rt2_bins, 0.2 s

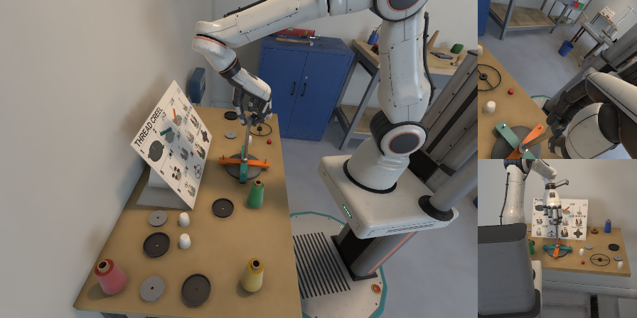R 441 -217 231, 0 0 -100, -100 -6 0, 14, tips 14 49 176, 35 83 177, 8 86 178, -14 60 79, -31 59 72. Base. Camera 634 458 666, -18 -72 -66, -98 18 8

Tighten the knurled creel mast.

0 128 128 127 128 128 128 225 126 124 129 128 131 129 128 131 129 128 127 128 128 128 128 128 128 128
